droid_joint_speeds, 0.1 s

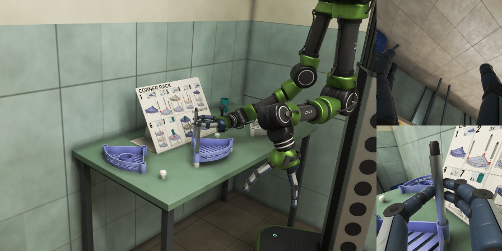R joints -9 2 55 113 -61 -40, 570 -16 133, 92 39 2, 39 -92 -1, 9, tips 0 -14 144, 12 13 147, -12 13 146. L joints 50 -15 110 -27 -105 -44, 245 489 112, 22 24 -94, -97 -8 -25, 126, tips 0 75 145, 12 -74 147, -12 -74 147. Torso joints 700. Base. Camera 314 1475 660, 18 -92 -34, -98 -21 5

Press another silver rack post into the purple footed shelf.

[0.00, 0.07, -0.18, 0.06, -0.04, -0.12, 1.00, 0.000, 0.000, 0.000, 0.000, 0.000, 0.000, 0.000, 0.000, 0.000, 0.00, 0.00, 0.00, 0.00, 0.00, 0.00, 0.00, 0.000, 0.000, 0.000, 0.000, 0.000, 0.000, 0.000, 0.000, 0.000, 0.000, 0.000, 0.000, 0.00]
